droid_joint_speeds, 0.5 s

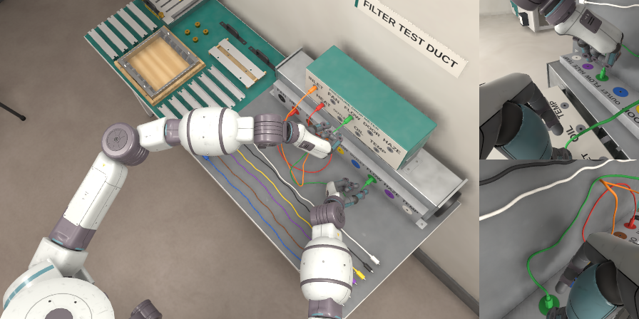R joints 134 35 -106 79 66 -34 -59, 1048 -171 79, 86 -32 -40, 9 86 -50, 11, tips 21 36 153, 23 81 154, 9 54 89. L joints 139 23 -91 69 82 -39 -62, 1057 -14 283, 87 12 -48, -3 98 19, 10, tips 21 -36 153, 23 -80 155, 9 -54 87. Torso joints 268. Base. Camera 546 -370 1479, 18 37 -91, 75 -65 -12

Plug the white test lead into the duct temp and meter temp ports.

[-0.09, 0.14, 0.15, 0.37, -0.86, -0.44, 1.07, 0.92, 0.000, 0.000, 0.000, 0.000, 0.000, 0.000, 0.000, 0.000, 0.003, 0.08, 0.30, -0.12, 0.75, -0.95, -0.30, 1.30, 0.92, 0.000, 0.000, 0.000, 0.000, 0.000, 0.000, -0.002, 0.001, 0.005, -0.001, 0.000, 0.000, 0.000]
